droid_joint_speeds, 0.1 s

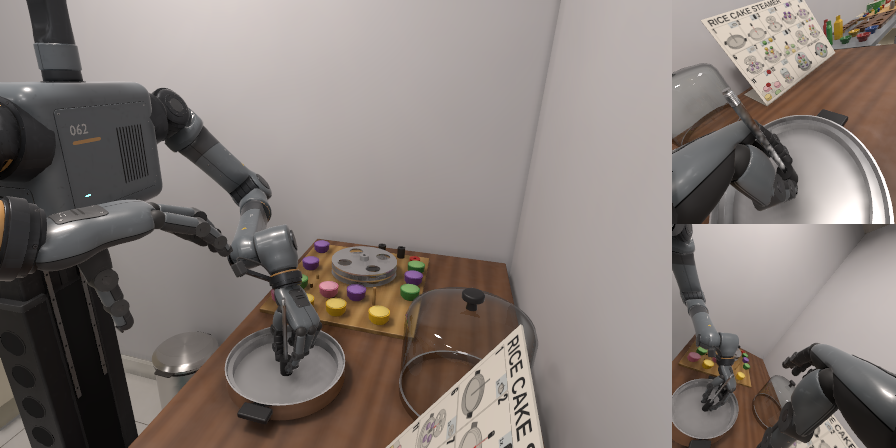R joints -7 46 35 130 109 -80 -34, 435 -290 332, 25 44 -86, 44 75 50, 96, tips 17 -13 122, 29 106 123, 6 107 125, -18 107 121. L joints 29 35 -63 109 26 -55 52, 474 -44 34, -17 -21 -96, -88 47 5, 10, tips 16 -28 124, 25 -65 125, 6 -45 65, -14 -43 58. Torso joints 761. Base. Camera 705 -627 544, -22 91 -35, 97 24 1

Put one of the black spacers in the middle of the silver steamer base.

[-0.01, 0.00, 0.01, 0.00, 0.00, 0.00, 0.00, 0.00, 0.000, 0.000, 0.000, 0.000, 0.000, 0.000, 0.000, 0.000, 0.000, 0.000, 0.000, 0.000, -0.02, 0.03, 0.01, 0.06, -0.01, -0.03, 0.01, 0.85, -0.001, 0.020, 0.001, 0.000, -0.015, -0.001, 0.000, 0.000, 0.000, 0.000, 0.000, 0.000, 0.000, 0.000, 0.000, 0.00]
